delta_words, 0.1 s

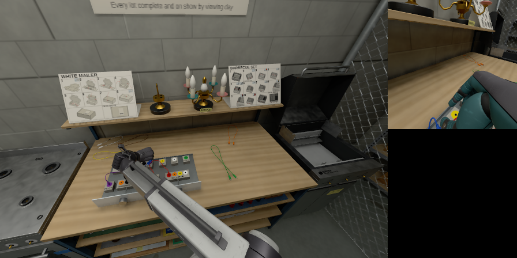R -296 673 604, -18 83 53, 86 -13 50, 7, tips 15 29 122, 15 66 123, 6 37 87, -8 32 78, -18 32 70. Base. Camera 825, 0 61 79, 100 0 0

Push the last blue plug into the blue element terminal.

R right 3 up 10 away 9 tipnear 12 cw 6 tipleft 2 open 1t500500500i499501500m500500500r500500499l500500501 B500500500
